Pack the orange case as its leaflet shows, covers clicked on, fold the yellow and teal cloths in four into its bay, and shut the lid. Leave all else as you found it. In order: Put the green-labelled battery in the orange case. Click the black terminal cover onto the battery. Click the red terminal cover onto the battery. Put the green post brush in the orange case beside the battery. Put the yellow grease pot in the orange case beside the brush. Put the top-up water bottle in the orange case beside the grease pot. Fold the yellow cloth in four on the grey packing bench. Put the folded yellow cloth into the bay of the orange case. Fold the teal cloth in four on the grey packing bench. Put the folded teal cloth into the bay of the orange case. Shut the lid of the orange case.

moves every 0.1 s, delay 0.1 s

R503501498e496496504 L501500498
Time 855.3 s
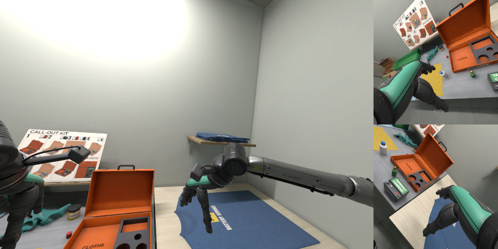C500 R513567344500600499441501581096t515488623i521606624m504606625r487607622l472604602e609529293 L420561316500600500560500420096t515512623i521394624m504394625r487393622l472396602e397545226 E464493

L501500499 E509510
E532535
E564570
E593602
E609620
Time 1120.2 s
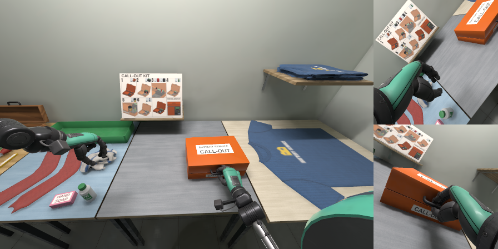C535 R543640342482579559504441581000t516544622i524557626m506555625r490543556l478542551e572603211 L419592327500600501467501405022t515472624i523435626m506434626r490460566l479461559e379560226 E484533

Rt500503499i498492497m500497498
R501498496
R501492496m500497499
R501490497
R501489497500500500500
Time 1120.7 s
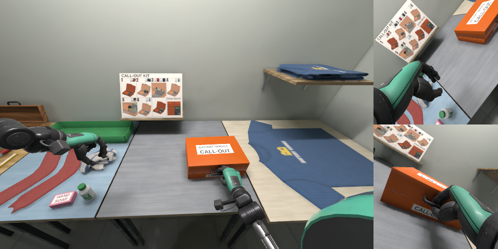C535 R543640341482580558504442581000t516545622i524558626m506555624r490543556l478542551e572603210 L419592327500600500467500405022t515472624i523435626m506434626r490460566l479461559e379560225 E484533

Rt500505498i499493498
R500493496i499494498m500497498
Rt501506498
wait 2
R500497496
R500499496502500500500
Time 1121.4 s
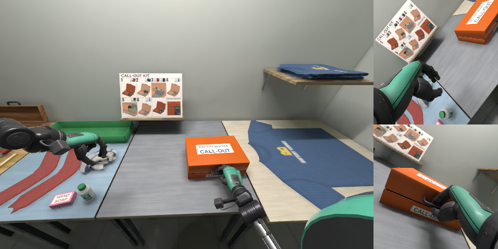C535 R543638341482580557504443582000t516543623i524557626m506555625r490543556l478542551e573602210 L419592327500600500467500405022t515472624i523435626m506434626r490460566l479461559e379560225 E484533

R500501496
R500502496m500496497
R500502496
R500502496
R500502496t501503499m499495498
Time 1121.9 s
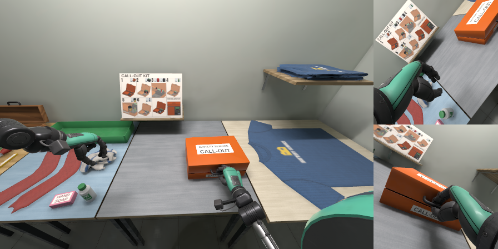C535 R543639341482579558504441581000t516545622i524558626m507556624r490543556l478542551e572602210 L419592327500600500467500405022t515472624i523435626m506434626r490460566l479461559e379560225 E484533

Ri499492498
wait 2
R500504497
R500506498
R500506498
R501506497t499501499i498491497m500497499
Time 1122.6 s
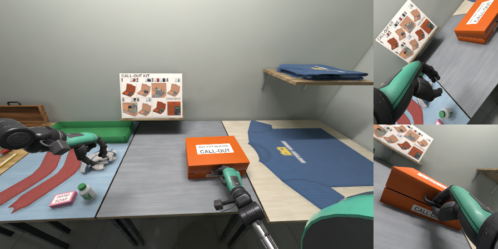C535 R543640342482579559504441581000t517546622i524558626m506554624r490543556l478542551e571603211 L419592327500600501467501405022t515472624i523435626m506434626r490460566l479461559e379560226 E484533

R501506497t499502499i498490497m500497499
R501506497
hold
Ri498491497
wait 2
Rt499500500i498493497m500499499
R501502496t499493501i499499498m500504500r500500503l501499503
R501502495t499484503i500508500m501511501r500497505l501497505
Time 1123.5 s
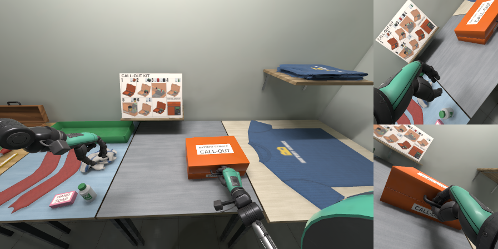C535 R543641342482579559504441581000t516546621i524557626m506553624r490543556l478542551e571603211 L419592327500600501467501405022t515472624i523435626m506434626r490460566l479461559e379560226 E484533

R501501495t499482503i500508500m501512502r500498505l500498504
R501499497i500507499m500510501r500499503l500499503
R500498498i499504499m500507501r500500502
R500498499i499503499r500500502l501500502
R500497499i499500500m500506501r500500502
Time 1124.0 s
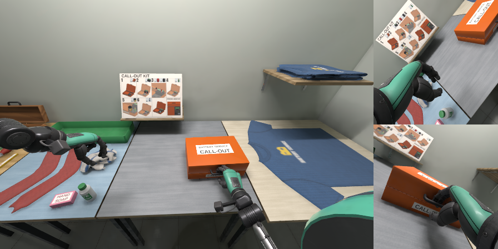C535 R543641341482579558504442581021t515528624i524566625m506563625r490541562l478539556e571602210 L419592327500600501467501405022t515472624i523435626m506434626r490460566l479461559e379560226 E484533

R500493499r500500502l501500502
R500489499r500500502
R500486499r500500502l500500502
R500485499m501505500l500500501
R500484496
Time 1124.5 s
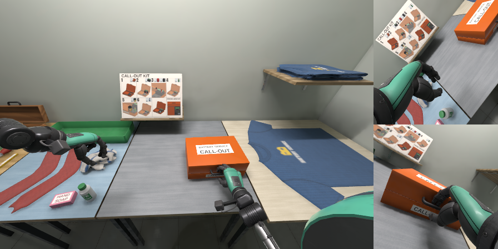C535 R543638340482579558504442581024t515527625i523567625m506565625r490541565l479539559e572602209 L419592327500600501467501405022t515472624i523435626m506434626r490460566l479461559e379560226 E484533

R500481493
R500477489497499500500e519495504
R499472488493499500500m500498500e529494510
R495466494486498499500m499497500
R491463500478497499500m499497500
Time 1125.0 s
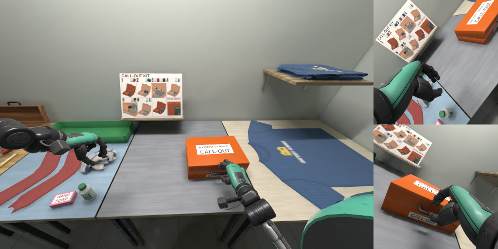C535 R543628337482581556504444582026t515527625i523567625m507570625r490541566l479539560e580598208 L419592327500600501467501405022t515472624i523435626m506434626r490460566l479461559e379560226 E484533

R489462503474495498500
R488463503472495498500m500499500
R488463502472495498500
R490464501474496498500
R495475500483497498500
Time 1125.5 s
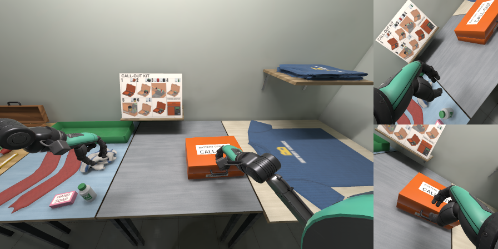C535 R537608336481597515496484599025t515527625i523567625m506567625r490541566l479539560e595600240 L419592327500600501467501405022t515472624i523435626m506434626r490460566l479461559e379560226 E484533

hold
R501499498498500500500
R501501498
hold
hold
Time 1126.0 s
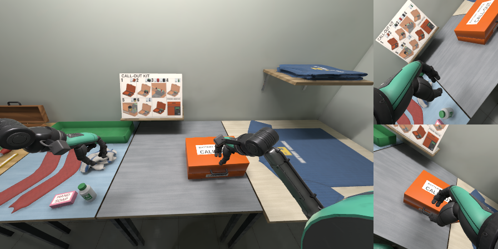C535 R535602336483599499493500600024t515527625i523567625m506567625r490541566l479539560e594599255 L419592327500600501467501405022t515472624i523435626m506434626r490460566l479461559e379561226 E484533

hold
hold
hold
hold
hold
